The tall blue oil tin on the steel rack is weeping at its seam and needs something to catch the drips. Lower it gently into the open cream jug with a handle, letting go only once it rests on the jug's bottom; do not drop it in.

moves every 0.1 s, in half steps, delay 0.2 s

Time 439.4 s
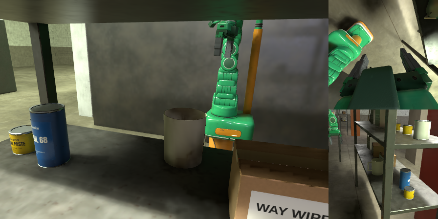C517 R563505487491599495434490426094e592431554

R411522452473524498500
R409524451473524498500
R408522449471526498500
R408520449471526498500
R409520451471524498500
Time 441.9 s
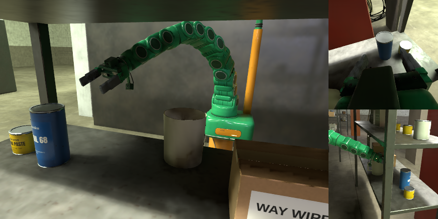C517 R438529415442539428420489559094e520479513

R456508467486512501500
R470508476490508502500
R475502479492506502500
R479502480494504501500
R486504483
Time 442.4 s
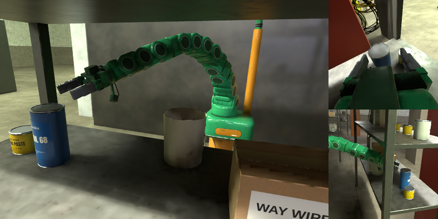C517 R424531404433529431428499570094e515493497

R490504484
R493504485
R496502491
hold
R500498498
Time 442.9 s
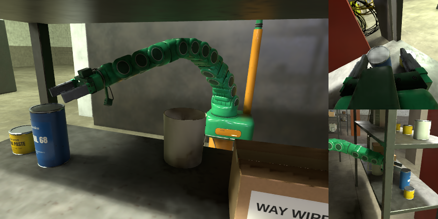C517 R420533401432527432429500570094e512497493

hold
hold
hold
R499488496498500502500
R501486494497500503500
R506500492497500503500e504514499
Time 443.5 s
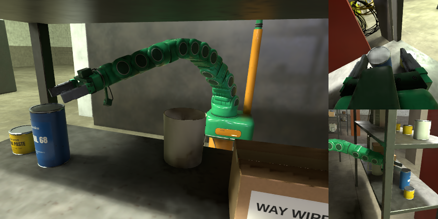C517 R420533400432527431429500570094e512498492

R509516494497498503500e504526501
R510524492495498505500e503544503
R513530485492496508500e503558503
R512534481488496511500e498570502
R505528478483496514500
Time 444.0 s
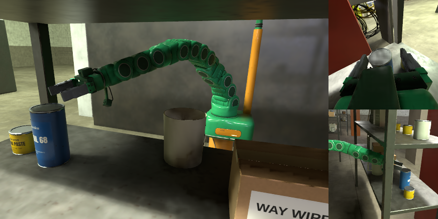C517 R421532399431523431429500570094e513500492

R495520477483496514500
R483512477486498511500
R478506476492498508500
R476502477
R481500478
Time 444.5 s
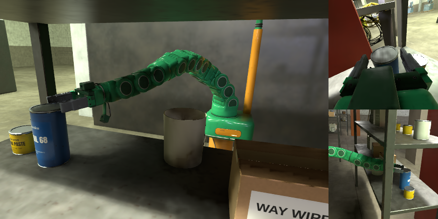C517 R420538392431506428427501569094e508518490

R482500484498500502500
R489502486
hold
R500498498
hold
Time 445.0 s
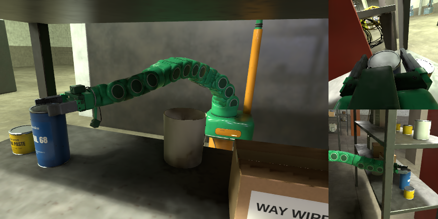C517 R416539387432504427427500568094e504522487

hold
hold
hold
R500498500500500500477
hold
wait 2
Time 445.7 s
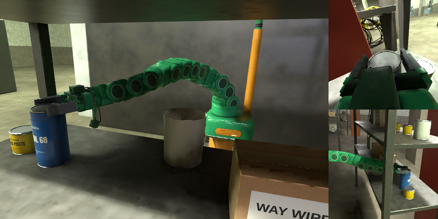C517 R416539387432504427427500568092e504523487

hold
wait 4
Re505490495
R502492500
R502480502
R502456502
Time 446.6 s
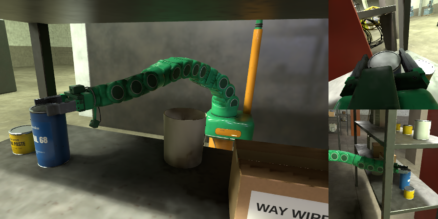C517 R416538387432504427427500568088e504522486

R504438501
R515418501
R523404503
R536398506
R552408505498498500500
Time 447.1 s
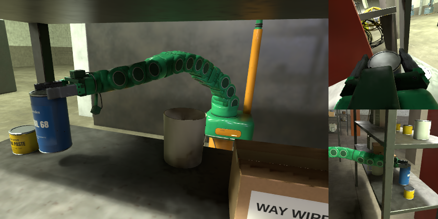C517 R418524387432505427427500568088e507513486

R567420505498496500500
R579426507498494500500
R591444504500494500500
R596456507500494502500
R598470507498494502500e592468510
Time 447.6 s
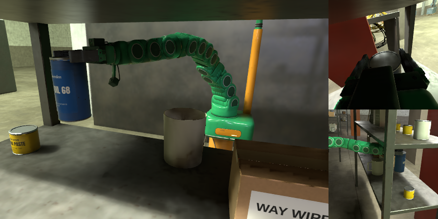C517 R436502389434504425425501566088e521493490

R604482505500492502500e599464504
R605486509500494500500
R604492507500494498500
R604496507498494498500
R604498507498496500500
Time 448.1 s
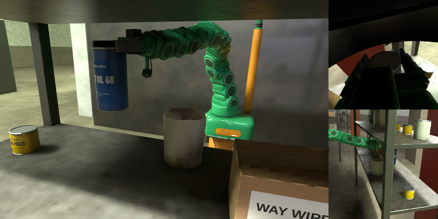C517 R464497392438504421421500562088e547481492

R602498508500496500500
R602498508
R602498508500498500500
R599496504498496500500
R588496507
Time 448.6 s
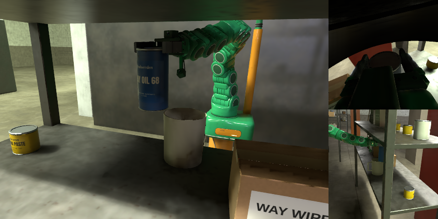C517 R492497394442505419419500559088e575475494

R573498506
R556498502
R537498502
R519496502
hold
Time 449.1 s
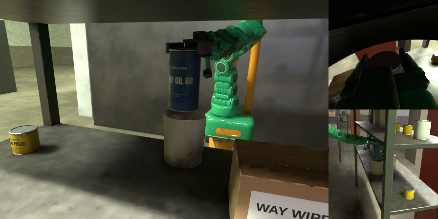C517 R513497396443505418418500557088e598476497

hold
hold
hold
R497504497
R494512493
R492518492498500502500
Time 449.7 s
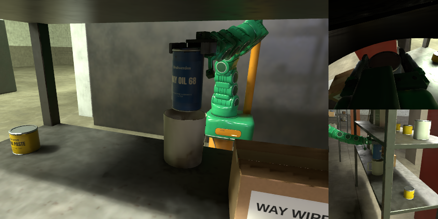C517 R514497396443504418418500557088e598476497

R492524492e501534485
R498536498498500502500
R503546505497500503500e509538488
R504554507497500503500e508534488
R503556505497502503500e505532487
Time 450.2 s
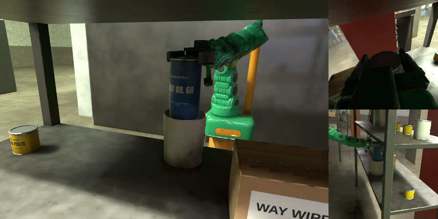C517 R513504394443502418418500557088e599484493

R503558503498502500500e500530484
R503560503498500500500e500534484
R500558502e500538484
R500554500e494528483
R500548500e486512485
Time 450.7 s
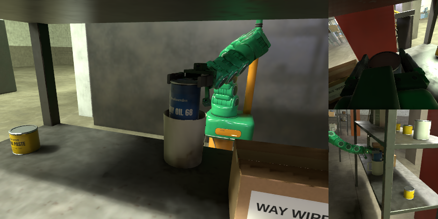C517 R513523395443498418418500557088e600497488

R500544500e489512486
R500530500e493514489
R498518502e499510494
Re499506496
R500498500
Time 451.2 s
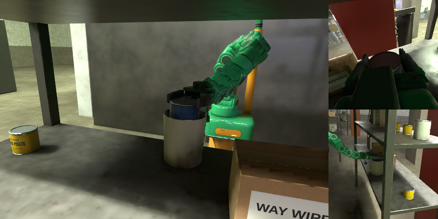C517 R514534395443498418418500557088e598500485

hold
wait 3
R500498500
R500500500
R500502500
R500502500
